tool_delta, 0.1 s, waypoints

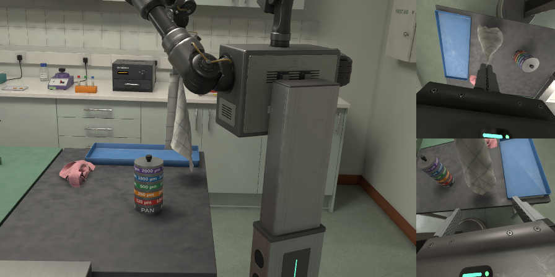R 122 467 1795, -74 67 -12, -16 -1 99, 110. L -119 283 1757, 0 100 1, -2 1 -100, 2. Base. Camera 743, 1 30 95, 100 -5 0

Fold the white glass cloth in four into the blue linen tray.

R500506503501500501500 L495494503499501500498 B539501520
